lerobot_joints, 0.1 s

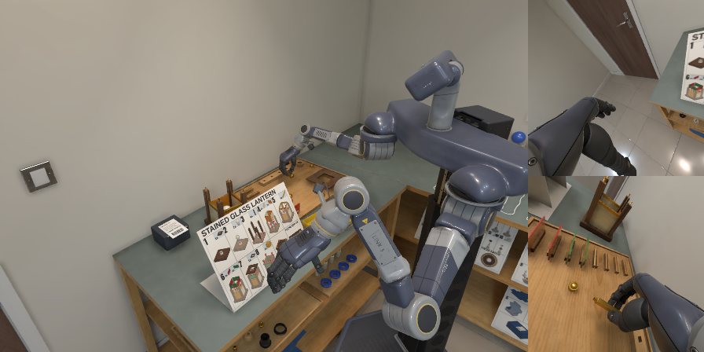R joints 106 65 -67 46 91 -74 -73, 247 -711 96, -1 -1 -100, 100 4 -1, 4, tips 15 37 124, 23 56 126, 6 56 125, -10 42 57, -21 41 52. L joints 28 69 -32 98 36 -115 25, 534 209 363, 0 0 -100, -100 0 0, 96, tips 15 12 123, 21 -106 124, 4 -106 125, -13 -107 122, -28 -104 102. Torso joints 579. Base. Camera 733 759 963, -20 -84 -49, -96 26 -4
{"right_j1.pos": 105.6, "right_j2.pos": 65.2, "right_j3.pos": -67.0, "right_j4.pos": 45.5, "right_j5.pos": 91.3, "right_j6.pos": -74.3, "right_j7.pos": -72.9, "right_grip.pos": 4, "right_thumb_x.pos": 14.7, "right_thumb_y.pos": 36.8, "right_thumb_z.pos": 124.5, "right_index_x.pos": 23.4, "right_index_y.pos": 55.7, "right_index_z.pos": 125.6, "right_middle_x.pos": 6.4, "right_middle_y.pos": 56.3, "right_middle_z.pos": 125.4, "right_ring_x.pos": -9.7, "right_ring_y.pos": 41.8, "right_ring_z.pos": 56.7, "right_little_x.pos": -21.5, "right_little_y.pos": 40.9, "right_little_z.pos": 51.6, "left_j1.pos": 27.9, "left_j2.pos": 68.8, "left_j3.pos": -31.8, "left_j4.pos": 97.8, "left_j5.pos": 35.9, "left_j6.pos": -115.2, "left_j7.pos": 24.7, "left_grip.pos": 100, "left_thumb_x.pos": 15.0, "left_thumb_y.pos": 12.0, "left_thumb_z.pos": 123.1, "left_index_x.pos": 21.1, "left_index_y.pos": -105.7, "left_index_z.pos": 124.2, "left_middle_x.pos": 4.0, "left_middle_y.pos": -106.2, "left_middle_z.pos": 125.3, "left_ring_x.pos": -12.5, "left_ring_y.pos": -106.9, "left_ring_z.pos": 121.6, "left_little_x.pos": -28.1, "left_little_y.pos": -104.4, "left_little_z.pos": 102.2, "t1.pos": 578.9, "forward.pos": 0.0, "left.pos": 0.0, "turn_left.pos": 0.0}

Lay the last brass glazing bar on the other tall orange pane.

{"right_j1.pos": 106.4, "right_j2.pos": 64.8, "right_j3.pos": -68.1, "right_j4.pos": 59.6, "right_j5.pos": 85.1, "right_j6.pos": -69.0, "right_j7.pos": -51.3, "right_grip.pos": 0, "right_thumb_x.pos": 16.0, "right_thumb_y.pos": 51.9, "right_thumb_z.pos": 119.4, "right_index_x.pos": 21.9, "right_index_y.pos": 47.6, "right_index_z.pos": 122.7, "right_middle_x.pos": 5.5, "right_middle_y.pos": 49.2, "right_middle_z.pos": 121.5, "right_ring_x.pos": -10.7, "right_ring_y.pos": 42.8, "right_ring_z.pos": 55.8, "right_little_x.pos": -21.1, "right_little_y.pos": 41.0, "right_little_z.pos": 51.4, "left_j1.pos": 27.8, "left_j2.pos": 68.8, "left_j3.pos": -31.8, "left_j4.pos": 97.8, "left_j5.pos": 35.8, "left_j6.pos": -115.1, "left_j7.pos": 24.8, "left_grip.pos": 100, "left_thumb_x.pos": 15.0, "left_thumb_y.pos": 12.0, "left_thumb_z.pos": 123.1, "left_index_x.pos": 21.1, "left_index_y.pos": -105.7, "left_index_z.pos": 124.2, "left_middle_x.pos": 4.0, "left_middle_y.pos": -106.2, "left_middle_z.pos": 125.3, "left_ring_x.pos": -12.5, "left_ring_y.pos": -106.9, "left_ring_z.pos": 121.6, "left_little_x.pos": -28.1, "left_little_y.pos": -104.4, "left_little_z.pos": 102.2, "t1.pos": 578.8, "forward.pos": 0.0, "left.pos": -0.1, "turn_left.pos": 0.0}
